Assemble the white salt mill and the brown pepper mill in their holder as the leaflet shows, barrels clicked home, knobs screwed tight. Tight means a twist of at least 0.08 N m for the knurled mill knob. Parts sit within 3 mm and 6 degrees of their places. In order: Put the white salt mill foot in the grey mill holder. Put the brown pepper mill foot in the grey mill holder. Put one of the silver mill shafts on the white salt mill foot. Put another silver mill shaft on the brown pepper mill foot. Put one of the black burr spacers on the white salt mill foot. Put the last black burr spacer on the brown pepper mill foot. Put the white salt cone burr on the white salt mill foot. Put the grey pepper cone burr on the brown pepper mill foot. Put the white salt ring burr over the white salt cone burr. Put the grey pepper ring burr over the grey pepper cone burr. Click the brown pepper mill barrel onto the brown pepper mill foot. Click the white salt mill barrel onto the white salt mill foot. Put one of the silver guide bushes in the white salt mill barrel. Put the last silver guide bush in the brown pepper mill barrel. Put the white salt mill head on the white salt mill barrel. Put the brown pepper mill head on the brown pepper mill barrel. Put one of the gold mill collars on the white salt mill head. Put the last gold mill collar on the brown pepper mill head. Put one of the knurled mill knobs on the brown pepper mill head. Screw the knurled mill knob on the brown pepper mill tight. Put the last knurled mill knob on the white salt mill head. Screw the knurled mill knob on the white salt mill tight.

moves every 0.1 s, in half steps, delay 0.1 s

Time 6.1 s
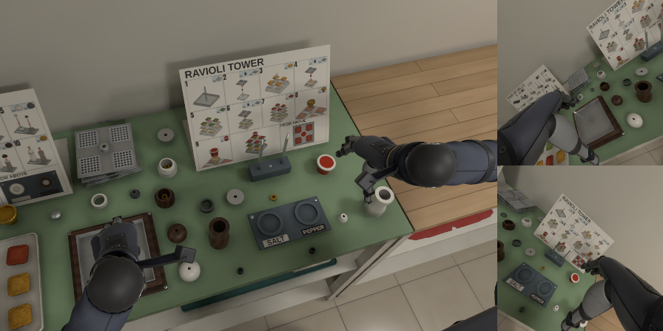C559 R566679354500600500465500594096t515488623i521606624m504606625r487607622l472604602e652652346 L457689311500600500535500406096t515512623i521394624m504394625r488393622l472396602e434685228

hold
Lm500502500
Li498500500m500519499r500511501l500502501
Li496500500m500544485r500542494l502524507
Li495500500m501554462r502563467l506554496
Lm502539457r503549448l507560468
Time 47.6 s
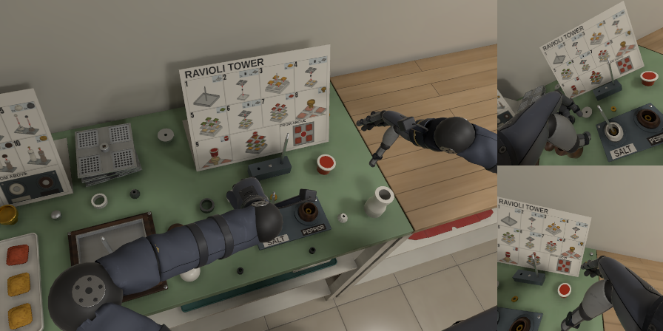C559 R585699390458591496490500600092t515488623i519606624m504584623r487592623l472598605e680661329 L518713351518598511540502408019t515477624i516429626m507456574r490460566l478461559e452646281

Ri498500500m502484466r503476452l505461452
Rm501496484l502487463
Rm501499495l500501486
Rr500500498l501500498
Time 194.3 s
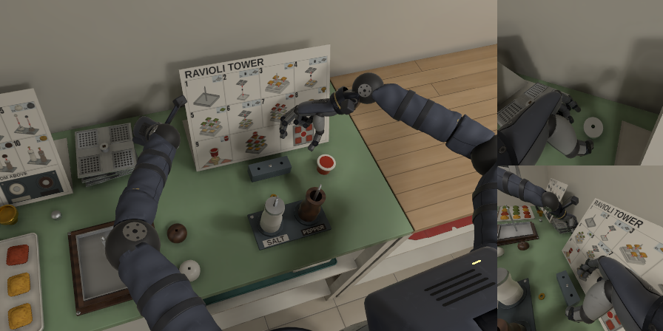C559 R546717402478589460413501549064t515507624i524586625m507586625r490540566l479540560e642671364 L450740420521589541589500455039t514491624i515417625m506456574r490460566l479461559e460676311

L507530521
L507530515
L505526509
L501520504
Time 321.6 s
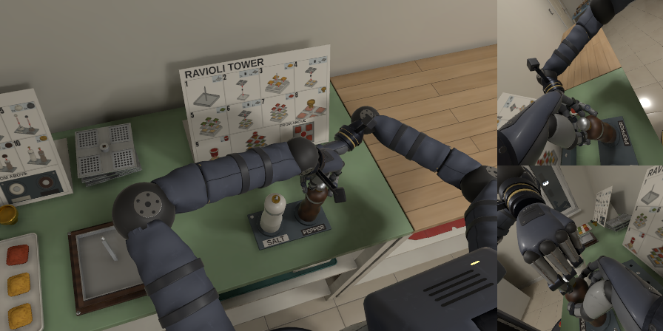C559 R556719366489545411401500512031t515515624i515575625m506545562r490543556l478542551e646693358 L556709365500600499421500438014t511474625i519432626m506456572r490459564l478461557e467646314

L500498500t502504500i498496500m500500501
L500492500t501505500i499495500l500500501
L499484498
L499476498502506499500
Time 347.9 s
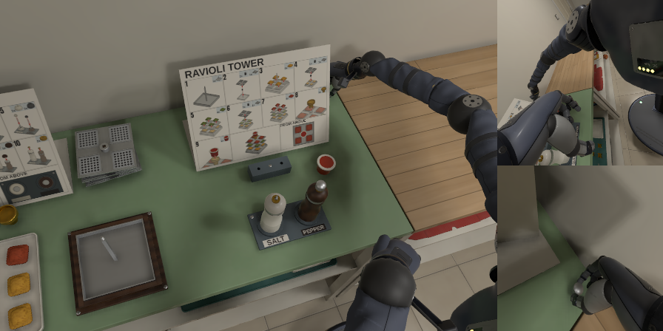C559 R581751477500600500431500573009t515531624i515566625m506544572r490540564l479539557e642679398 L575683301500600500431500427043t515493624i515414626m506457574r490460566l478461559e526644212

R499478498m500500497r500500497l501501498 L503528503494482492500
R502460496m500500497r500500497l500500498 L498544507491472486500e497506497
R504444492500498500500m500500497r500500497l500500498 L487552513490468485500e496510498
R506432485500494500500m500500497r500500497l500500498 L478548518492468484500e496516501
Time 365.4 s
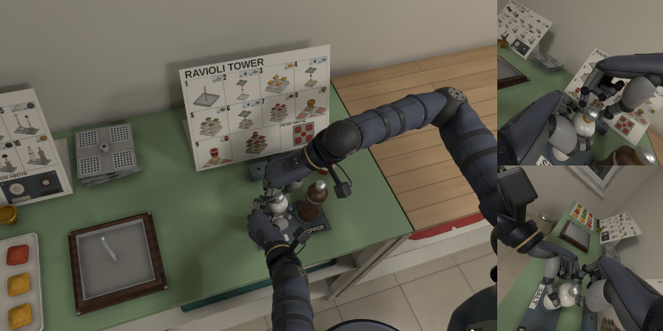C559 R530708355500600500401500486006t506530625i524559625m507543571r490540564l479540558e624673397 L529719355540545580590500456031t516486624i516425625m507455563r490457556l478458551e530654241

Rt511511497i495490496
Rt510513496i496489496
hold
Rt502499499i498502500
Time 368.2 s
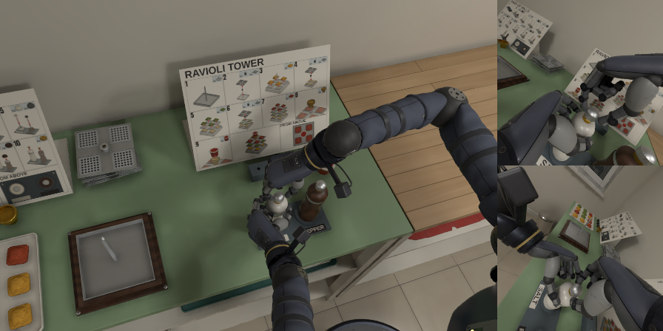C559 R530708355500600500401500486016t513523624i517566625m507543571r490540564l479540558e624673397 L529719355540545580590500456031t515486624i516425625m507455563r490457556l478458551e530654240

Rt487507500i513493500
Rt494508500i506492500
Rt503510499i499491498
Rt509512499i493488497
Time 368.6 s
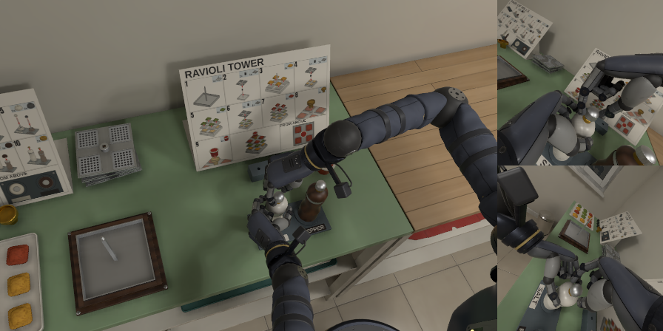C559 R530708355500600500401500486005t499531624i531559625m507543571r490540564l479540558e624673397 L529719355540545580590500456031t515486624i516425625m507455563r490457556l478458551e530654241

Rt509512498i493489496
Rt510507499i494491497
Rt511507499i495492497
Rt512507498i495492496 Lt502481497
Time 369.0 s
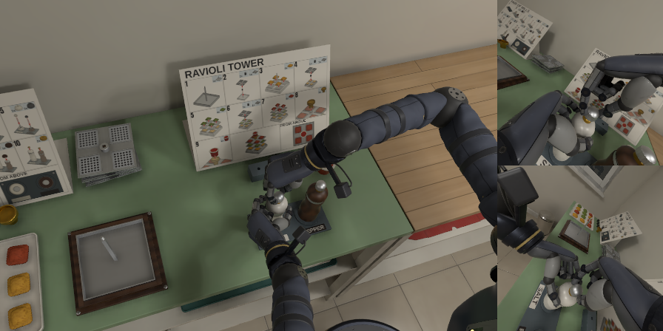C559 R530708355500600500401500486002t503533624i527557625m507543571r490540564l479540558e624673397 L529719355540545580590500456031t515486624i516425625m507455563r490457556l478458551e530654241

Ri494492496
Rt512509497i494491496
Rt511511497i494490496
Rt511512496
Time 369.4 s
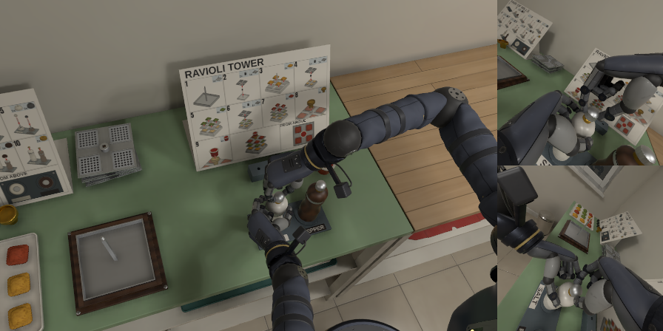C559 R530708355500600500401500486008t509528624i522560625m507543571r490540564l479540558e624673397 L529719355540545580590500456031t515486624i516425625m507455563r490457556l478458551e530654241

Ri497489496
Rt508514496
Rt502498500i498503500
Rt500496500i499506500
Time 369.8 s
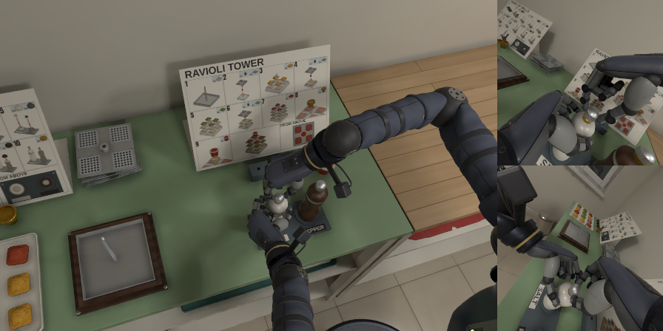C559 R530708355500600500401500486010t515527624i516562625m507543571r490540564l479540558e624673397 L529719355540545580590500456031t515486624i516425625m507455563r490457556l478458551e530654240

R500500497t498496500i501505500
Rt493498500i506502500
R500500500t488503500i512497500
Rt486507500i513493500
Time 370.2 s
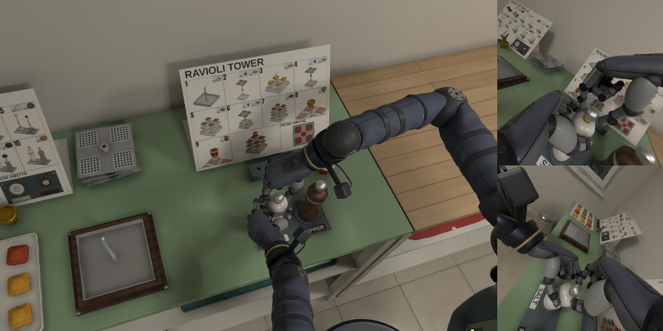C559 R530709355500600500401500486017t510523624i520567625m507543571r490540564l479540558e624673397 L529719355540545580590500456031t515486624i516425625m507455563r490457556l478458551e530654241

Rt491508500i509492500
Rt499509499i501492499
Rt507511499i495489497
Rt510512498i493488496
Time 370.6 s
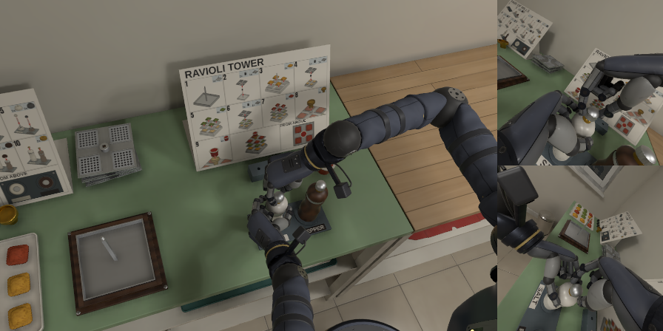C559 R530709355500600500401500486002t501533624i530557625m507543571r490540564l479540558e624673397 L529719355540545580590500456031t515486624i516425625m507455563r490457556l478458551e530654241

Rt511507499i495491497
Ri495492497
Rt511507499i494492497
Rt511508498i494492496
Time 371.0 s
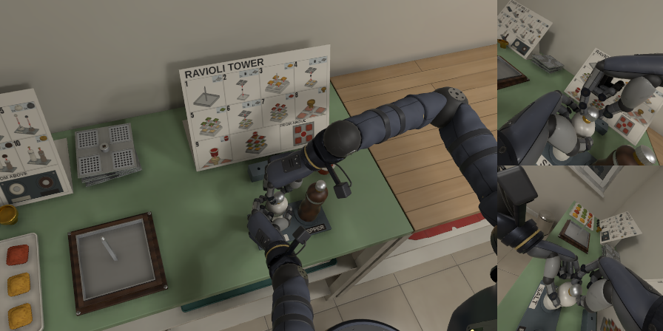C559 R530708355500600500401500486003t504532624i527557625m507543571r490540564l479540558e624673397 L529719355540545580590500456031t515486624i516425625m507455563r490457556l478458551e530654240

Rt511509498i493491496
Rt511510497i494491496
Rt511512497i495490496
Rt510513496i497489496
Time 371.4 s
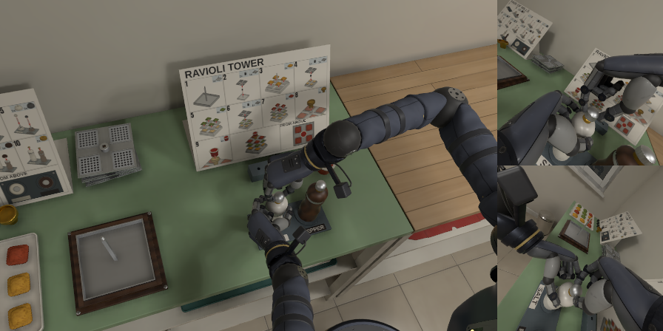C559 R530708355500600500401500486009t510528625i520561625m507543571r490540564l479540558e624673397 L529719355540545580590500456031t515486624i516425625m507455563r490457556l478458551e530654241

Ri498489496 Lt503481497i501517497
Rt503499499i498502500
Rt501496500i498505500
Rt500496500i500505500
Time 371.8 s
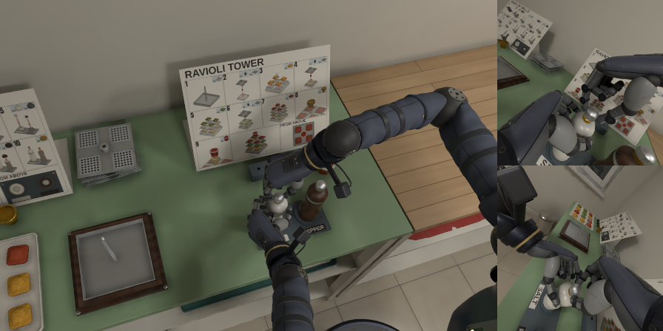C559 R530709355500600500401500486012t515526624i516563625m507543571r490540564l479540558e624673397 L529719355540545580590500456031t515486624i515425625m507455563r490457556l478458551e530654240

Rt496498500i504502500
Rt490501500i510499500
Rt486505500i513495500
Rt487507500i511493500
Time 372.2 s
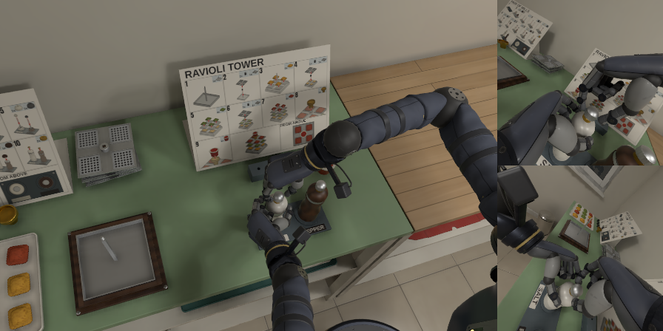C559 R530709355500600500401500486015t508524624i523566625m507543571r490540564l479540558e624673397 L529719355540545580590500456031t516486624i515425625m507455563r490457556l478458551e530654241

Rt495508499i504492499
Rt504511499i497490498
Rt510513498i494488496
Rt511508499i494491497 Lt500482497i502518496
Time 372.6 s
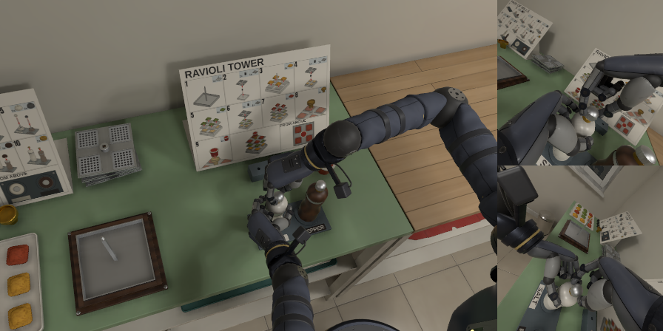C559 R530709355500600500401500486001t501534624i529556625m507543571r490540564l479540558e624673397 L529719355540545580590500456031t516485624i515425625m507455563r490457556l478458551e530654241

hold
Rt511507499
Rt511508498i495491496
Rt511508498i494491496
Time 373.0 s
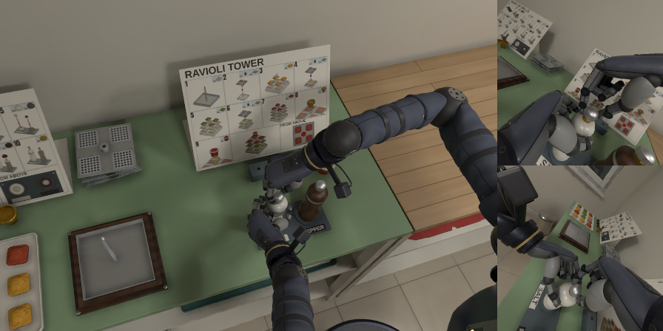C559 R530708355500600500401500486004t504532624i527558625m507543571r490540564l479540558e624673397 L529719355540545580590500456031t515486624i515425625m507455563r490457556l478458551e530654241

Rt512509497i494491496
Rt512511497i494490496
Ri495490496
Rt509513496i496489496
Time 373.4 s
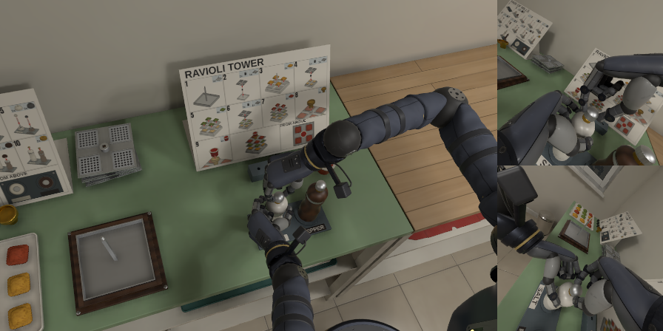C559 R530708355500600500401500486009t511528624i520561625m507543571r490540564l479540558e624673397 L529719355540545580590500456031t515486624i515425625m507455563r490457556l478458551e530654241

Rt503500499i496501499
Rt501497500i498503500
Rt501496500i500505500
Rt498497500i503503500
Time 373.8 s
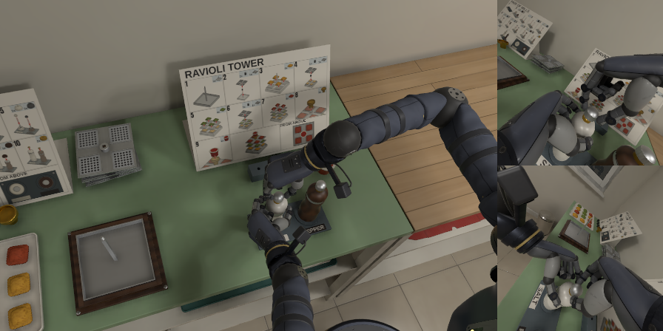C559 R530709355500600500401500486013t515525624i515564625m507543571r490540564l479540558e624673397 L529719355540545580590500456031t515486624i515425625m507455563r490457556l478458551e530654240

Rt492499500i508501500
Rt486504500i512496500
Rt486507500i513493500
Rt492508499i507492499
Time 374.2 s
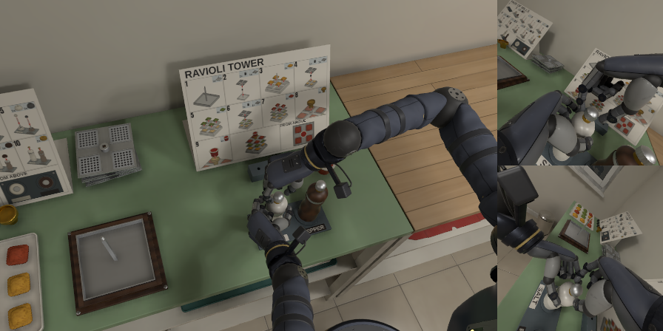C559 R530709355500600500401500486013t504525625i526564625m507543571r490540564l479540558e624673397 L529719355540545580590500456031t515486624i515425625m507455563r490457556l478458551e530654241

Rt501510499i500491498
Rt508512499i494489497
Rt510512499i493488497
Rt511507500i495491498
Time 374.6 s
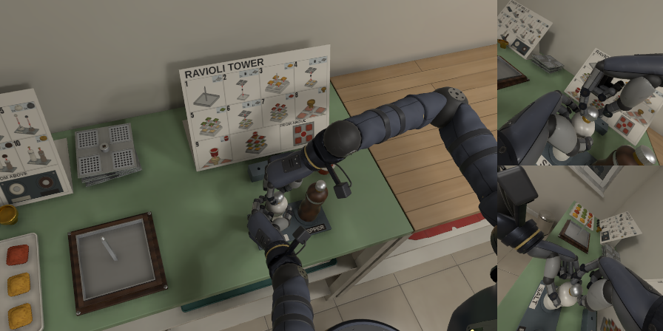C559 R530709355500600500401500486001t501534624i529556624m507543571r490540564l479540558e624673397 L529719355540545580590500456031t515486624i515425625m507455563r490457556l478458551e530654241

Ri495492497
Rt511507498i494492496
Rt511508498i493492496
Rt512509497i494491496
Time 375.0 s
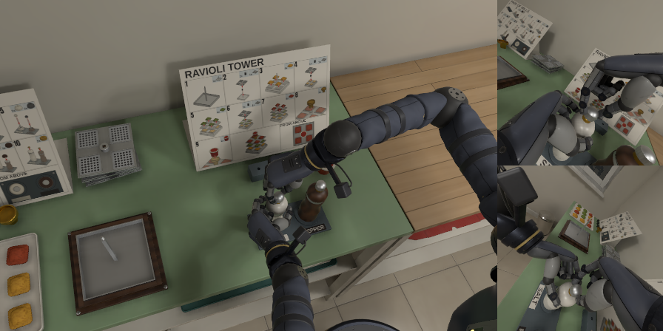C559 R530708355500600500401500486004t504531624i526558625m507543571r490540564l479540558e624673397 L529719355540545580590500456031t515486624i515425625m507455563r490457556l478458551e530654241

Rt512510497i495491496 Lt500482497
R502502499t511512496i495490495
Rt510513496i496489496
hold
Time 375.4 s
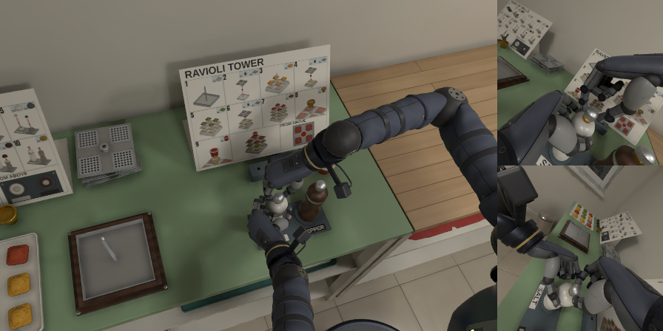C559 R530709355500600500401500486010t512528624i518562625m507543571r490540564l479540558e624673397 L529719355540545580590500456031t514486624i515425625m507455563r490457556l478458551e530654241

Rt502498500i498502500
Rt501495500i499504500
Rt499495500i500504500
Rt494498500i505502500
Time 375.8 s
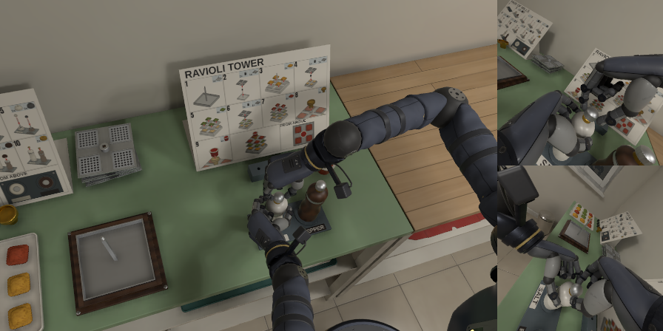C559 R530709355500600500401500486014t515525624i516565625m507543571r490540564l479540558e624673397 L529719355540545580590500456031t514486624i515425625m507455563r490457556l478458551e530654240

Rt489502500i511498500
Rt486506500i514494500
Rt490508500i510493500
Rt497509500i503492499
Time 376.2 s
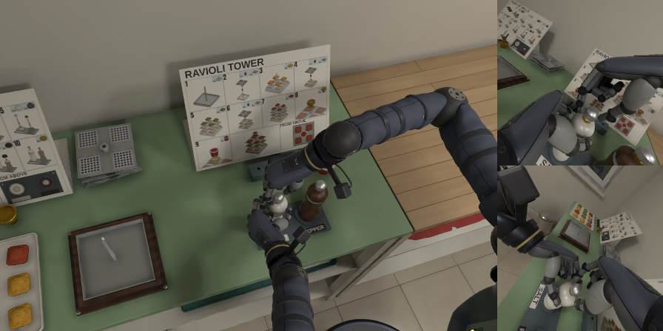C559 R530709355500600500401500486011t502527625i529563625m507543571r490540564l479540558e624673397 L529719355540545580590500456031t514486624i515425625m507455563r490457556l478458551e530654241

Rt505511499i496490497
Rt510512498i493488496
Rt511507499i494491497
hold
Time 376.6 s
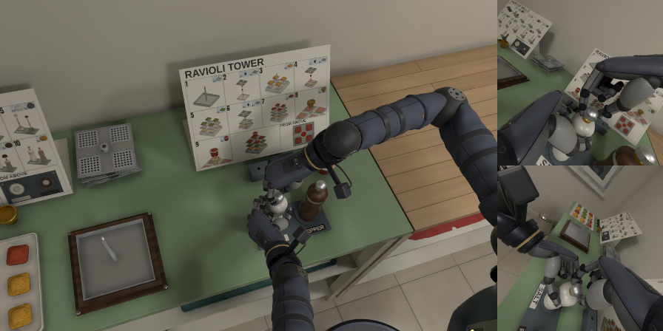C559 R530709355500600500401500486001t502534624i529556625m507543571r490540564l479540558e624673397 L529719355540545580590500456031t514486624i515425625m507455563r490457556l478458551e530654241

Rt510507499i494492497
Rt511508498i494492496
Rt511509497i493491496
Rt511510497i494491496
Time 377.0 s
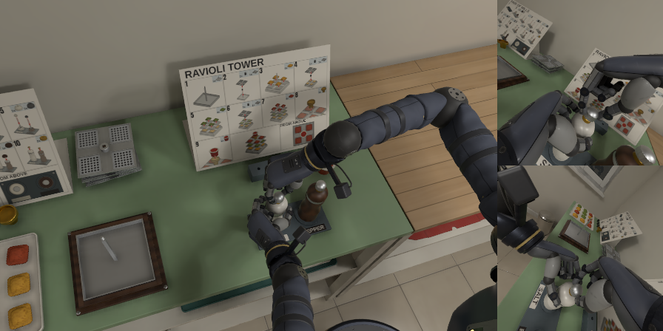C559 R530709355500600500401500486006t506530625i525559625m507543571r490540564l479540558e624673397 L529719355540545580590500456031t514486624i515425625m507455563r490457556l478458551e530654241

Rt511511497i495490496 L500500497
Rt510512496i496489496
Rt508513496
Rt502500499i497501499
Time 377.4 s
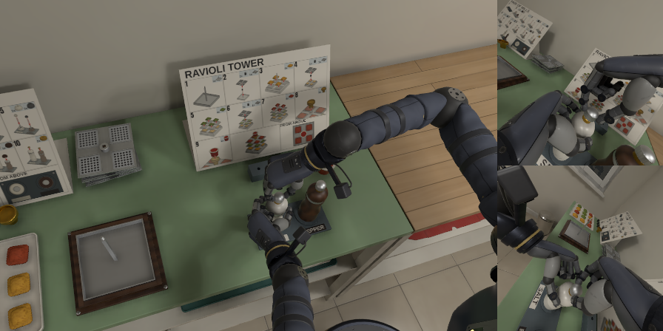C559 R530709355500600500401500486010t514527625i517562625m507543571r490540564l479540558e624673397 L529719355540545580590500455031t514486624i515425625m507455563r490457556l478458551e530654240

Rt500497500i499504500
Rt499496500i499505500
Rt496497500i503503500
Rt491500500i509500500
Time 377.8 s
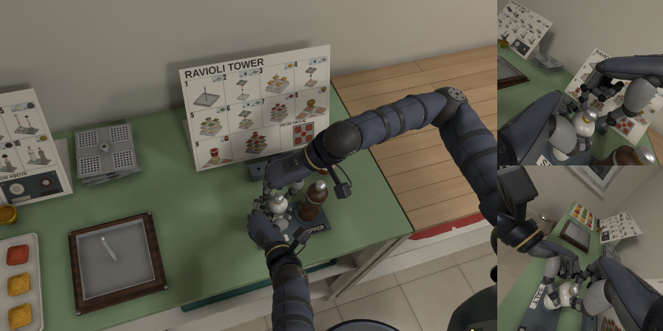C559 R530709355500600500401500486016t515524624i515566625m507543571r490540564l479540558e624673397 L529719355540545580590500456031t514486624i515425625m507455563r490457556l478458551e530654240

Rt486505500i513495500 L500500500
Rt487507500i513493500
Rt494508499i506492499
Rt502510499i498491498
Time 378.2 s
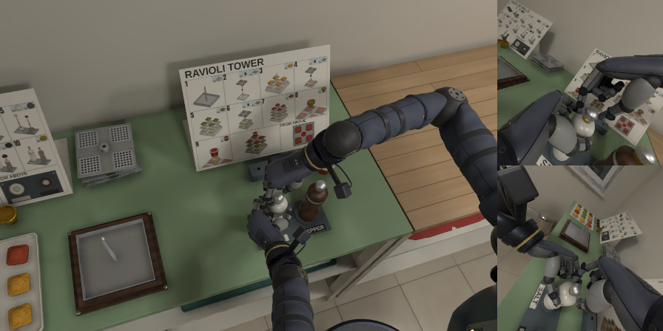C559 R530709355500600500401500486009t500528625i531561625m507543571r490540564l479540558e624673397 L529719355540545580590500456031t514486624i515425625m507455563r490457556l478458551e530654240

Rt508512499i493488497
Rt509511499i493488497
Rt511507499i495491497
Ri495492497
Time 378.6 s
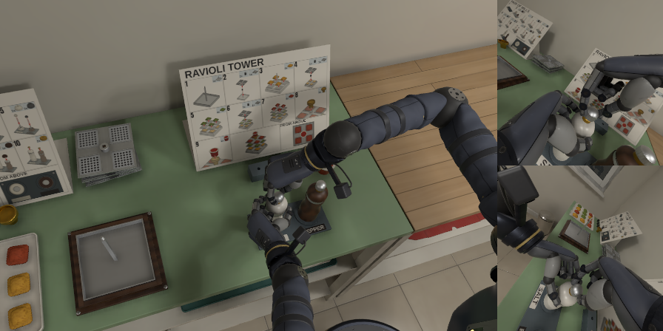C559 R530709355500600500401500486001t501534624i528556625m507543571r490540564l479540558e624673397 L529719355540545580590500456031t514486624i515425625m507455563r490457556l478458551e530654240

Rt511507498i494492496
Rt511508498
Rt512509497i494491495
Rt511511497i494490496
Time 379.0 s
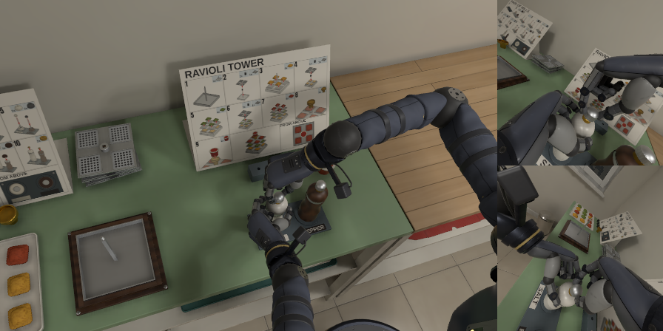C559 R530709355500600500401500486006t506530624i524559625m507543571r490540564l479540558e624673397 L529719355540545580590500456031t514486624i515425625m507455563r490457556l478458551e530654240

Rt511512497i495490496
R500500500t509513496i496489496
hold
Rt502498500i498502500
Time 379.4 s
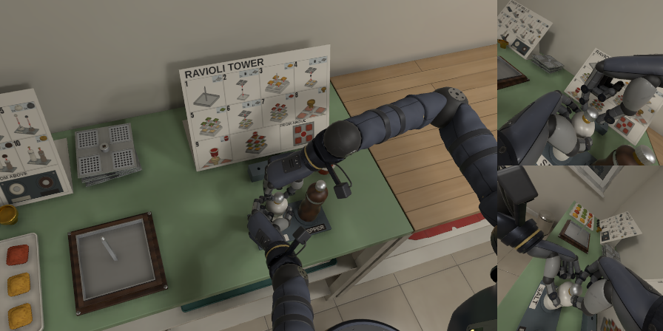C559 R530709355500600500401500486010t514528625i516562625m507543571r490540564l479540558e624673397 L529719355540545580590500456031t514486624i515425625m507455563r490457556l478458551e530654240

Rt500495500i500505500
Rt498496500i502504500
Rt493498500i507502500
Rt487503500i511497500
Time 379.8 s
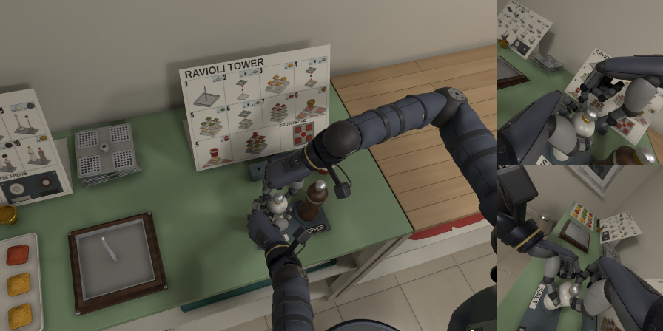C559 R530709355500600500401500486016t514524624i517566625m507543571r490540564l479540558e624673397 L529719355540545580590500456031t514486624i515425625m507455563r490457556l478458551e530654240

Rt486507500i513494500
Rt491508499i509493499
Rt499509499i501492499
Rt507511499i495489498
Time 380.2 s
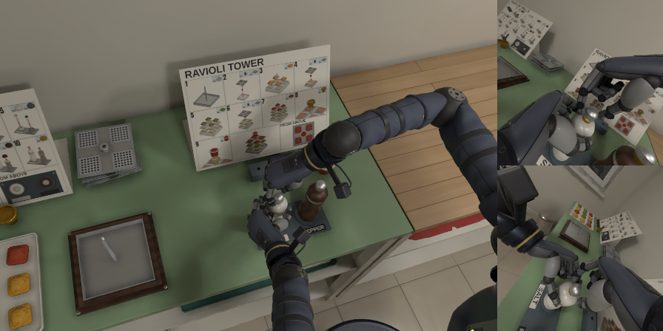C559 R530709355500600500401500486006t500530624i531560625m507543571r490540564l479540558e624673397 L529719355540545580590500456031t514486624i515425625m507455563r490457556l478458551e530654240

Rt510512499i493487497
Rt510507500i494491497
Rt510507499
Rt510507499i494492496
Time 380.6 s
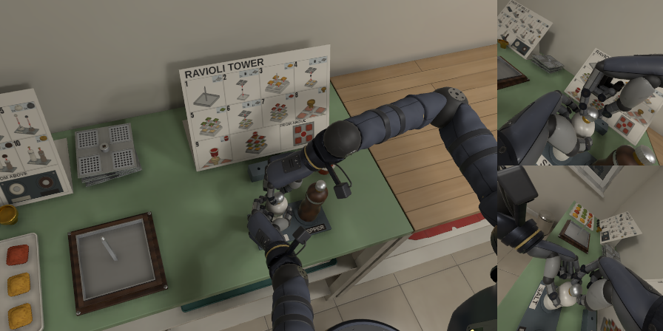C559 R530709355500600500401500486002t503533624i528557625m507543571r490540564l479540558e624673397 L529719355540545580590500456031t514486624i515425625m507455563r490457556l478458551e530654240

Rt511508498i494491496
Rt511509497i494491495
Rt511510497i494490496
Rt511511496
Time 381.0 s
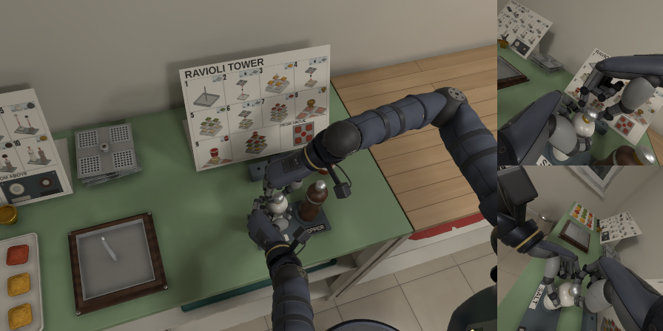C559 R530709355500600500401500486007t508529624i522561625m507543571r490540564l479540558e624673397 L529719355540545580590500456031t514486624i515425625m507455563r490457556l478458551e530654240

Rt510512496i496489496
hold
Rt502499500i497501500
Rt500496500i499504500
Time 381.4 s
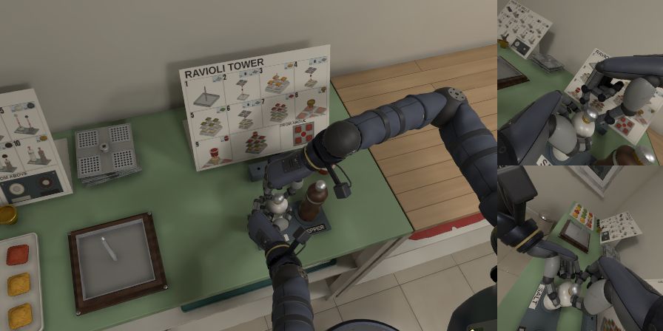C559 R530709355500600500401500486010t515527624i516562625m507543571r490540564l479540558e624673397 L529719355540545580590500456031t514486624i515425625m507455563r490457556l478458551e530654240

Rt499496500i500505500
Rt496497500i505503500
Rt490501500i510499500
Rt486505500i513495500
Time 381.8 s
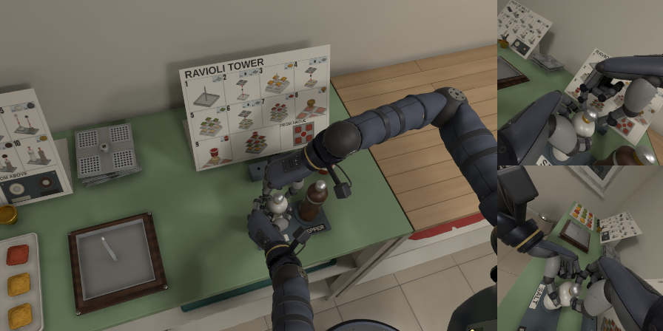C559 R530709355500600500401500486017t512523624i518567625m507543571r490540564l479540558e624673397 L529719355540545580590500456031t514486624i515425625m507455563r490457556l478458551e530654240

Rt488507500i512493500
Rt496509499i505492499
Rt504511499i497490498
Rt509512498i492487496
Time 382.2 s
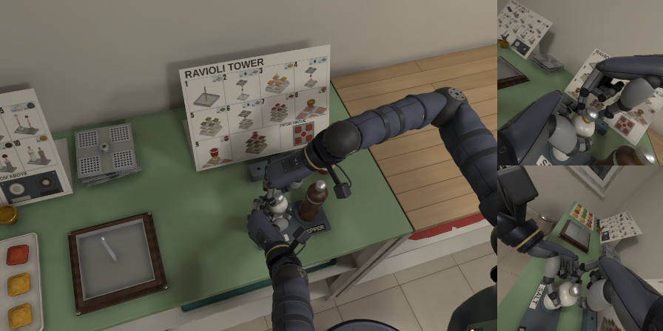C559 R530709355500600500401500486004t500532624i531558625m507543571r490540564l479540558e624673397 L529719355540545580590500456031t514486624i515425625m507455563r490457556l478458551e530654240

Rt511507500i494490497
hold
Rt510507499i494491496
Rt510508498
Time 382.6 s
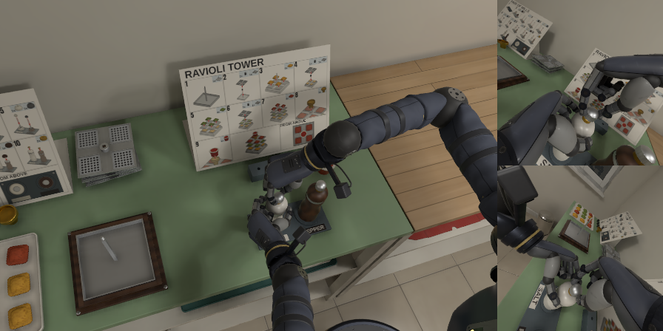C559 R530709355500600500401500486002t504533625i528557625m507543571r490540564l479540558e624673397 L529719355540545580590500456031t514486624i515425625m507455563r490457556l478458551e530654240

Rt511508497i493491495
Rt512509497i494491496
Rt511510497i494490496
Rt510512497i495489496
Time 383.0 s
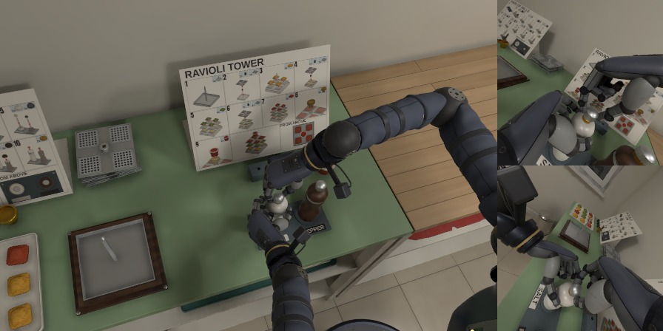C559 R530709355500600500401500486008t509529624i522561625m507543571r490540564l479540558e624673397 L529719355540545580590500456031t514486624i515425625m507455563r490457556l478458551e530654240

Rt509513496
Rt503500500i497501500
Rt501497500i499503500
Rt500496500i499505500
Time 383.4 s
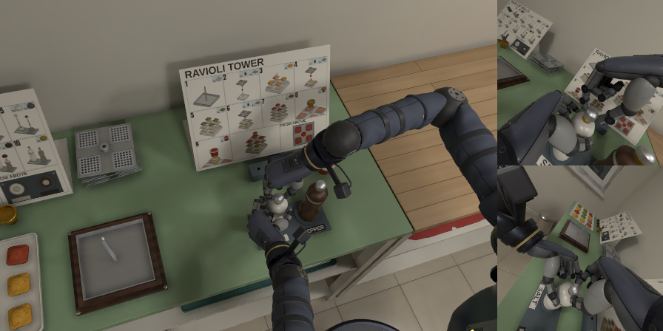C559 R530709355500600500401500486012t515527625i516563625m507543571r490540564l479540558e624673397 L529719355540545580590500456031t514486624i515425625m507455563r490457556l478458551e530654240

Rt498497499i502503499
Rt492499500i508501500 Lt502481497
Rt487504500i513496500
R500500500t486507500i513493500
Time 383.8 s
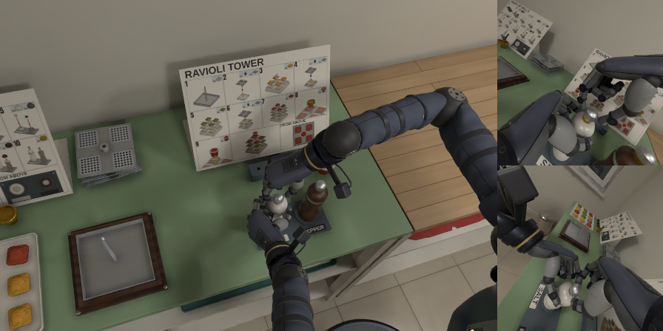C559 R530709355500600500401500486016t510523624i521566625m507543571r490540564l479540558e624673397 L529719355540545580590500456031t514486624i515425625m507455563r490457556l478458551e530654240

Rt492508499i507492499
Rt501509499i500491498
Rt508512499i494489497
Rt510512499i493488497
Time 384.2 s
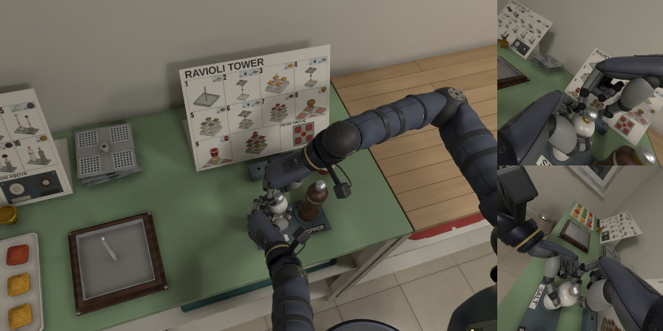C559 R530709355500600500401500486002t501533624i530557624m507543571r490540564l479540558e624673397 L529719355540545580590500456031t514486624i515425625m507455563r490457556l478458551e530654240

Rt510507500i494491498
Rt511507499
Ri494492496
Rt511508498i493491496
